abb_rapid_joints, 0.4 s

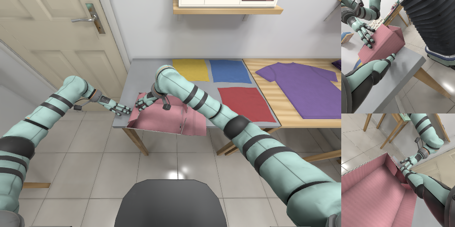R joints 66 13 -41 89 83 -102 16, 496 81 838, 8 -15 -99, 17 98 -13, 24, tips 47 87 63, 23 120 81, 3 127 87. L joints 45 55 -29 76 129 -98 -50, 521 300 758, 0 0 -100, 7 100 0, 23, tips 47 -88 62, 22 -118 85, 3 -128 86. Torso joints 177. Base. Head 0 45. Camera 182 2 1280, 54 0 -84, 0 -100 0
T_ROB_R: MoveAbsJ [66.2,13.1,-40.9,89.3,83.1,-101.8,15.5], vmax, fine, tool0;
T_ROB_R: g_MoveTo 23.8;
T_ROB_R: Set_thumb [46.9,87.2,62.6];
T_ROB_R: Set_index [22.7,119.8,81.4];
T_ROB_R: Set_middle [3.4,127.4,86.5];
T_ROB_L: MoveAbsJ [45.4,55.4,-28.9,75.6,128.7,-98.2,-50.4], vmax, fine, tool0;
T_ROB_L: g_MoveTo 23.0;
T_ROB_L: Set_thumb [46.9,-87.5,62.1];
T_ROB_L: Set_index [22.1,-118.0,84.6];
T_ROB_L: Set_middle [3.4,-128.2,85.9];
Set_torso [177.5];
Set_base [0.0,0.0,0.0];
Set_head [0.1,45.1];

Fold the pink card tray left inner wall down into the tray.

T_ROB_R: MoveAbsJ [65.5,14.7,-40.8,91.4,84.2,-102.8,16.3], vmax, fine, tool0;
T_ROB_R: g_MoveTo 23.5;
T_ROB_R: Set_thumb [45.9,87.2,62.6];
T_ROB_R: Set_index [22.8,118.2,83.1];
T_ROB_R: Set_middle [4.2,128.5,86.0];
T_ROB_L: Set_thumb [46.9,-87.7,62.1];
T_ROB_L: Set_index [22.1,-120.1,81.6];
T_ROB_L: Set_middle [3.4,-128.4,85.8];
Set_base [-0.1,0.0,0.0];
